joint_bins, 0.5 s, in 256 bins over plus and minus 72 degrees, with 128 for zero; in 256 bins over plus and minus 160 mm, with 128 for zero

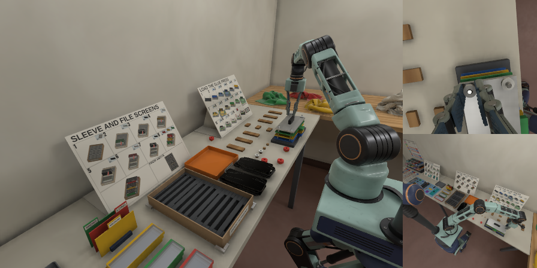R joints 43 48 -28 63 22 74 14, 362 -529 925, 0 0 -100, -99 -11 0, 19. Torso joints 280. Base. Camera 81 680 1360, 55 -71 -44, -80 -59 -5

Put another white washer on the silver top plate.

128 128 128 128 128 128 128 63 128 128 128 128
